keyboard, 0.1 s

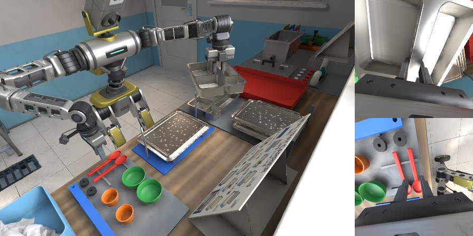R -349 562 521, 0 100 0, -74 0 67, 30. L 157 380 795, 0 100 0, 99 0 14, 24. Base. Camera 1448, -4 61 79, 100 7 0

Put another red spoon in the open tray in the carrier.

L> a15 r1 s19 e3 x23
